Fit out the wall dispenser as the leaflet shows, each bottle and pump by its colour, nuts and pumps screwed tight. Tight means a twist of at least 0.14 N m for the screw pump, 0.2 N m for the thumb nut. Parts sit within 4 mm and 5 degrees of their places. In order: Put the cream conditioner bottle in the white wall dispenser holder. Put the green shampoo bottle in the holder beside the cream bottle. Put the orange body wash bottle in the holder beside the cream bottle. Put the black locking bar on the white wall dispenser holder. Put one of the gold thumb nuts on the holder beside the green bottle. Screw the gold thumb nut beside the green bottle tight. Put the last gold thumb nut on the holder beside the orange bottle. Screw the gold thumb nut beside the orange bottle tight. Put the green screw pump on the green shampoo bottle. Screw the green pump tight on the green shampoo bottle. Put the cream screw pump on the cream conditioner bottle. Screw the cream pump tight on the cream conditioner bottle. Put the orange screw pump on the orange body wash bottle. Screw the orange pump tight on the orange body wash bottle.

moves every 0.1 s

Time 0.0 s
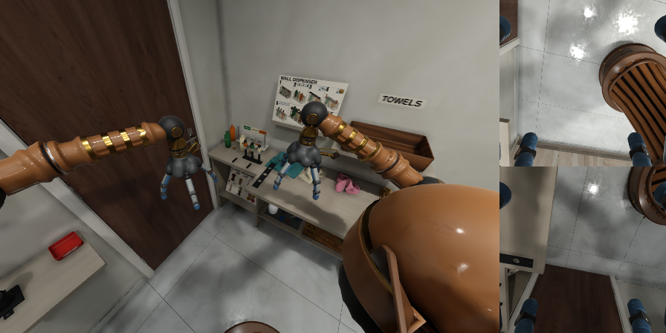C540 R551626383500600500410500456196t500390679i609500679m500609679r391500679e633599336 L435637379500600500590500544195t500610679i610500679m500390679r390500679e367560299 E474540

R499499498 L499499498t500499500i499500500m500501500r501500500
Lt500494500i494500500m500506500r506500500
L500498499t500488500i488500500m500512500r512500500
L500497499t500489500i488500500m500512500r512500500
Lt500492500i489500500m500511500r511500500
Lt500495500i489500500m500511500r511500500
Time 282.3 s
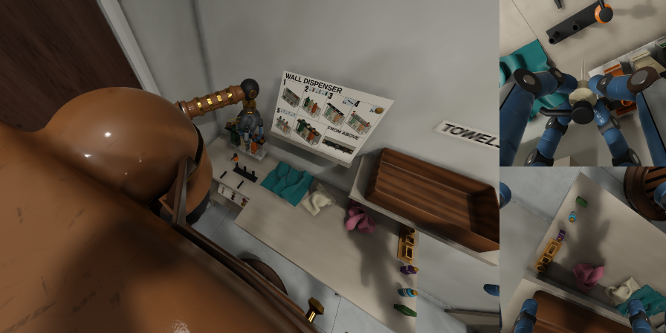C554 R659622233500600500430500571196t500390679i609500679m500609679r391500679e641596140 L499664421500600501403500523026t500523677i523500678m500477677r477500677e406604373 E545553

L497494509500482500500e505500503
L497494509500482500500e505501503
L497494509500482500500e505501503
L497494508500481500500
L497494509500481500500
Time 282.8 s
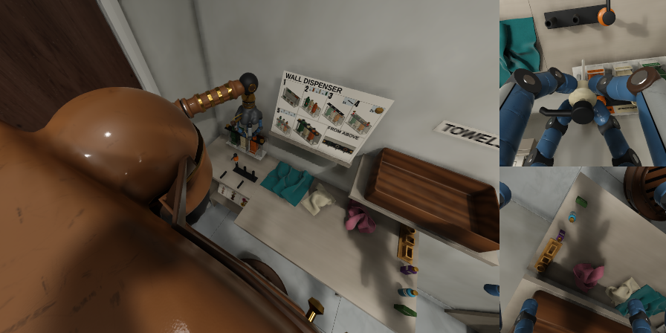C554 R659622233500600500430500571196t500390679i609500679m500609679r391500679e641595140 L498661426500600501401500487026t500523677i523500678m500477677r477500677e408605374 E545553

L498494509501482500500
L498494509501482500500
L497494510500482499500e502488506
L496494510500482499500e499480507
L495494511500481500500e502487506
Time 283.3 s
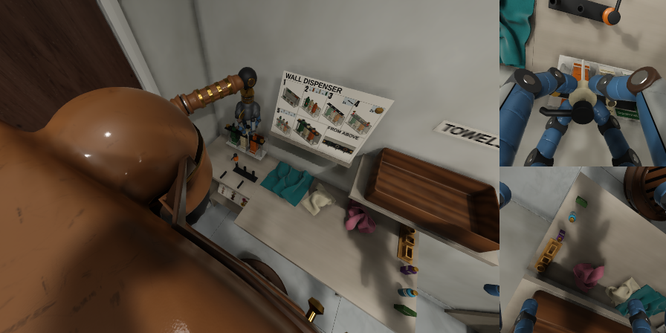C554 R659622233500600500430500571196t500390679i609500679m500609679r391500679e641596140 L497658432500600501411501454026t500523677i523500678m500477677r477500677e408601376 E545553

L496495512500481500500e506497505
L497495512500482499500e506500504
L497494512501482499500
L496494512501482500500
L496495512500482500500i482498490m499518491r518499491
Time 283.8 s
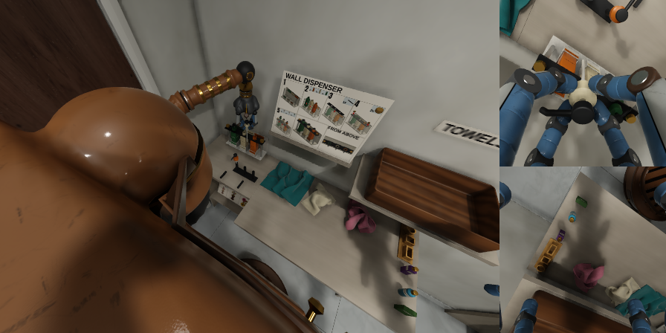C554 R659622233500600500430500571196t500390679i609500679m500609679r391500679e641595140 L495655439500600501434501425026t500523677i523500678m500477677r477500677e411600378 E545553

L496495513500481500500
L496495513500481500500
L496496513501482500500e507497505
L496497513501482500500e507496505
L495497514500482500500
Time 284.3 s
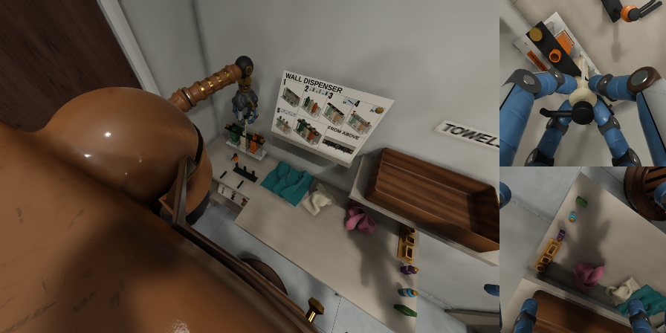C554 R659622233500600500430500571196t500390679i609500679m500609679r391500679e641595140 L493654447500600501464501407026t500523677i522500678m499477678r477500677e414600380 E545553

L495498515500482499500
L495499516501481499500
L495500517501481500500
L495500517500482500500i482500491m501518491r519499490
L495499516500483500500e510496506
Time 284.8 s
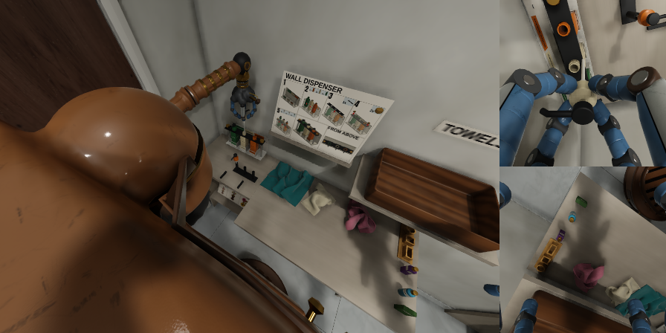C554 R659622233500600500430500571196t500390679i609500679m500609679r391500679e641596140 L490654457501600500500500400026t500523677i522500678m499477678r477500677e419600382 E545553

L496500513501486500500e508496505
L497499510501488500500
L497499507501491500500
L498499504501495500500
L499499502501497500500t500491495i483499491m500516491r516499491
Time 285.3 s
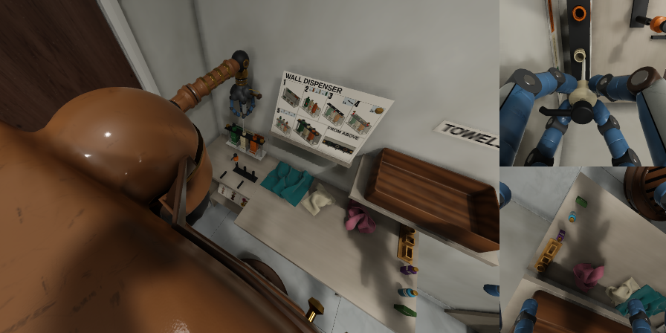C554 R659622233500600500430500571196t500390679i609500679m500609679r391500679e641596140 L489654463500600501520501402026t500523677i523500678m500477678r477500677e421599383 E545553

L499499500t500494497i488499494m500512494r512499494
hold
hold
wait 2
L500499498
hold
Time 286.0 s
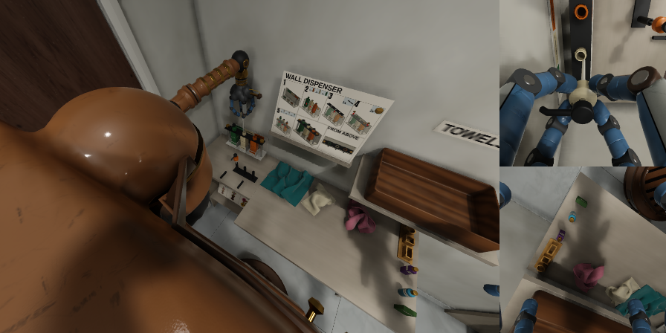C554 R659622233500600500430500571196t500390679i609500679m500609679r391500679e641596140 L489654463500600501521501402027t500523678i523500678m500477678r477500677e421599383 E545553

L500498498
hold
hold
hold
L500501500
L500504501499499500500
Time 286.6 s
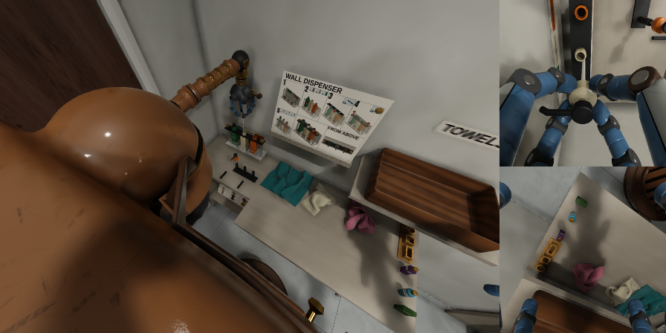C554 R659622233500600500430500571196t500390679i609500679m500609679r391500679e641596140 L489654463500600501521501402027t500523678i523500678m500477678r477500677e421600383 E545553

L501508501
L501511501500499499500
L500515500501499499500
L499519499
L499525499e503510498
